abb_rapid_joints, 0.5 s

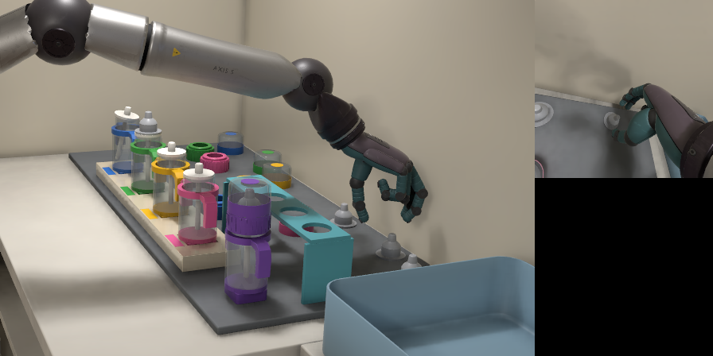R joints 25 67 19 37 -30 36 17, 815 -255 880, 9 -4 -100, 91 -39 9, 50, tips 15 14 124, 23 79 126, 7 79 125, -10 40 66, -22 39 60. Torso joints 599. Base. Camera 102 -1340 1315, 41 87 -29, 91 -41 4
MoveAbsJ [25.1,67.0,19.3,37.1,-29.9,36.3,16.9], vmax, fine, tool0;
g_MoveTo 49.7;
Set_thumb [14.6,14.3,124.4];
Set_index [23.4,78.8,125.6];
Set_middle [6.5,79.3,125.4];
Set_ring [-9.8,40.0,66.1];
Set_little [-21.5,39.4,59.5];
Set_torso [598.8];
Set_base [0.0,0.0,0.0];

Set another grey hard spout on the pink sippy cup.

MoveAbsJ [24.5,70.8,19.4,30.9,-29.6,37.8,15.7], vmax, fine, tool0;
g_MoveTo 49.8;
Set_thumb [14.7,14.4,124.4];
Set_index [23.1,79.2,125.5];
Set_middle [6.5,79.8,125.4];
Set_ring [-9.8,40.0,65.6];
Set_little [-20.9,39.5,59.0];
Set_base [-0.1,0.1,0.0];
